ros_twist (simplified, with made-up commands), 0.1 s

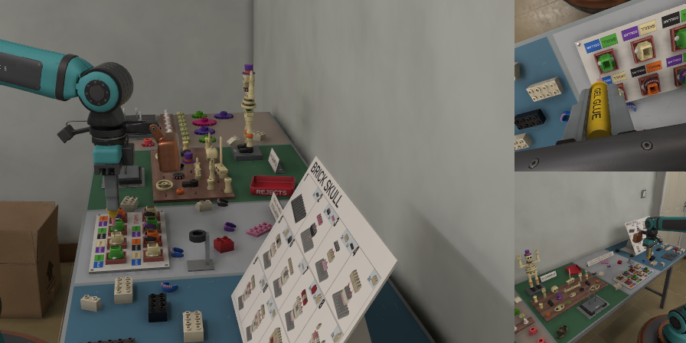R 411 -82 137, 0 0 -100, 0 100 0, 18. Base. Camera 591 -1406 641, 7 94 -32, 100 -7 0

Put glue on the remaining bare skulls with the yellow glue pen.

twist: {linear: {x: 0.241, y: -0.022, z: 0.050}, angular: {x: 0.00, y: 0.00, z: 0.00}}
gripper: {position: 0.013}
cmd_vel: {linear: {x: 0.000, y: 0.000}, angular: {z: 0.00}}
